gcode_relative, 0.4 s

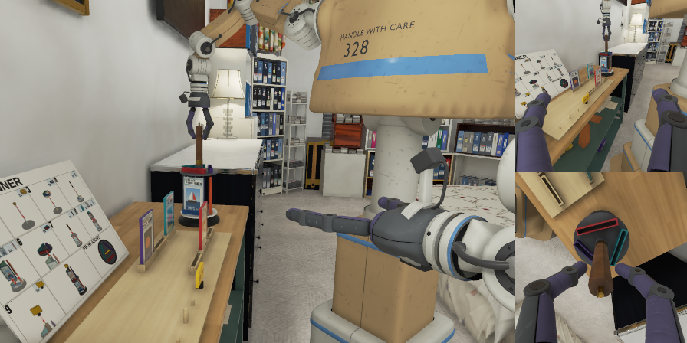R 108 -685 1114, 0 0 -100, 24 -97 0, 35, tips 0 -26 146, 0 26 147. L 381 135 1091, -26 -96 -7, -97 26 1, 126, tips 0 75 146, 0 -74 147. Base. Camera 769 410 1223, -64 -75 -18, -76 64 3

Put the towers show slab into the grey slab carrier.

T1 G91 G1 X0.0 Y0.4 Z43.5 A0.0 B0.0 C0.0 S34.4
